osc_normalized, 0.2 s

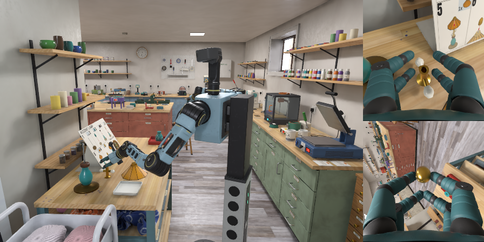R 456 -614 1147, 58 -57 -58, -34 47 -81, 19, tips 19 -18 131, 19 17 130, -19 6 127, -19 -6 127. L 643 204 889, 83 -2 -56, -2 -100 0, 31, tips 18 23 131, 19 -23 131, -19 -23 131, -19 23 131. Base. Camera -335 1215 1441, 42 -88 -21, -90 -43 1

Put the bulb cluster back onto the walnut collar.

[0.000, 0.000, 0.000, 0.000, 0.000, 0.000, 0.92, 0.000, 0.000, 0.000, 0.000, 0.000, 0.000, 0.000, 0.000, 0.000, 0.000, 0.000, 0.000, 0.000, 0.000, 0.000, 0.000, 0.000, 0.000, 0.63, 0.000, -0.037, 0.000, 0.000, 0.030, -0.001, 0.000, 0.036, -0.001, 0.000, -0.034, -0.001, 0.000, 0.000, 0.000]
